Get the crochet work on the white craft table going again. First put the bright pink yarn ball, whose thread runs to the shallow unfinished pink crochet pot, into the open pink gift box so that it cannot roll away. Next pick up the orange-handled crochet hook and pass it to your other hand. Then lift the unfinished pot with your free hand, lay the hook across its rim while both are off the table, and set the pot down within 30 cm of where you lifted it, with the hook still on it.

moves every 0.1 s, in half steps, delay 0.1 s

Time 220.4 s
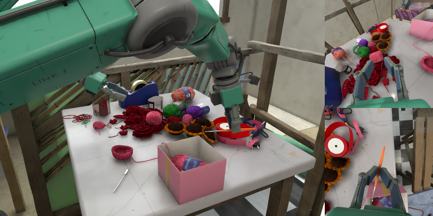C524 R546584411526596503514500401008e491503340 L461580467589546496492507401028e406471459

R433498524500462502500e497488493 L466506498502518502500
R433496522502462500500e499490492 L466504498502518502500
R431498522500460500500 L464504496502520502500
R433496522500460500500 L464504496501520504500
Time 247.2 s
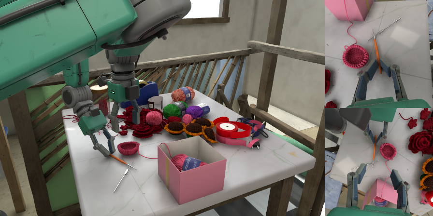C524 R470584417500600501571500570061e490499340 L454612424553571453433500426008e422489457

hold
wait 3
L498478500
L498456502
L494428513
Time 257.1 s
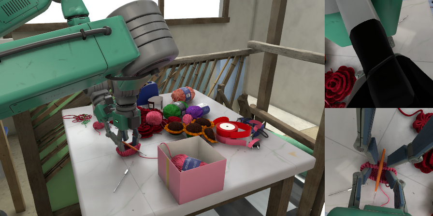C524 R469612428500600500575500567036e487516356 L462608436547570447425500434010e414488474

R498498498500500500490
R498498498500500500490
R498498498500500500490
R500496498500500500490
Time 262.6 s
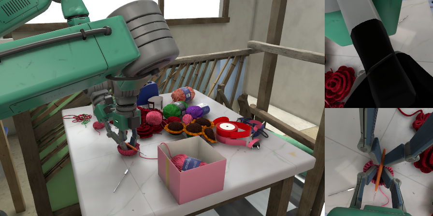C524 R469611428500600500574500567013e487516356 L462608436547570447425500434007e414488474

R498472498
R500470498
R500462498e501488492
R501446494e505484485
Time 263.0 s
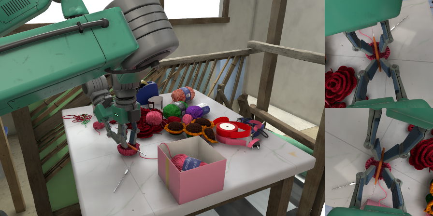C524 R469606428500600500573500569020e487512355 L462608436547570447425500434007e414488474

R506434491500500500527
R514426480
R521428473500500500529
R521440473
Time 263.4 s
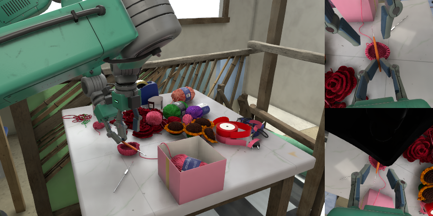C524 R471593427500600500573500569047e488506350 L462608436547570447425500434007e414488474

R516458480
R508478489e506500489
hold
R498498498
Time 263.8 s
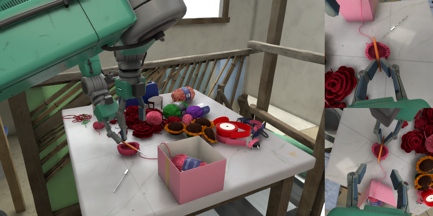C524 R474584423500600501573500569061e489501344 L462608436547570447425500434007e414488474

hold
L498496500500500500519
hold
hold
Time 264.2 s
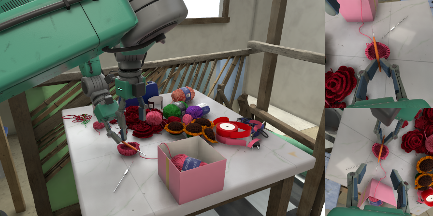C524 R474584423500600500573500569062e489501344 L462608436547570447425500434007e414488474

L498498498
hold
hold
hold
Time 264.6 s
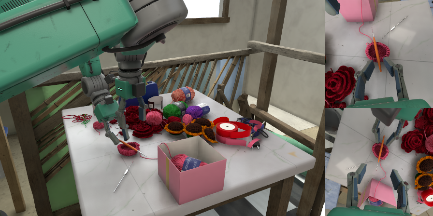C524 R474584423500600500573500569062e489501344 L462608436547570447425500434026e414488474

hold
L491486506
L481470517500500500504
L475452526
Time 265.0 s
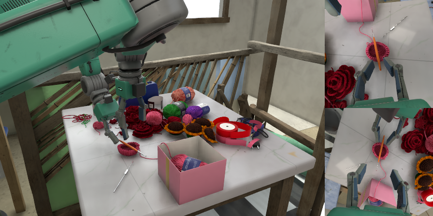C524 R475584423500600500573500569062e489501344 L461606437547570447425500434026e413488474

L473440528502500500518
L475430526
L478426522500500500519
L483434517
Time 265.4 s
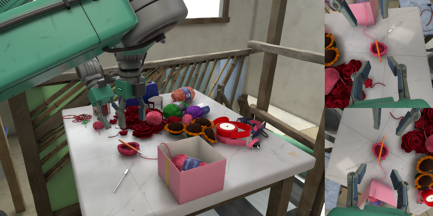C524 R474584423500600500573500569062e489501344 L456594443547571447425500434048e404477476

L488448510
L493472503
L496490499
L498498498
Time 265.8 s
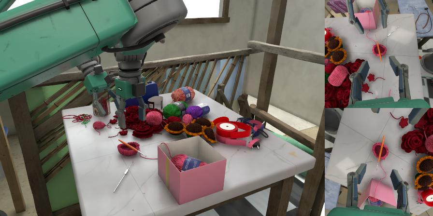C524 R474584423500600500573500569062e489501344 L454585445547571447425500433052e395469475

hold
hold
hold
hold
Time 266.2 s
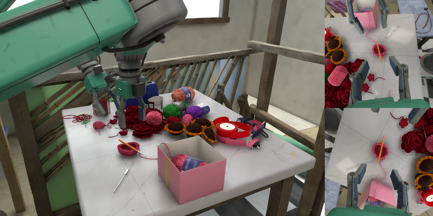C524 R474584423500600500573500569062e489501344 L454585445547570447425500434052e395469475

hold
hold
hold
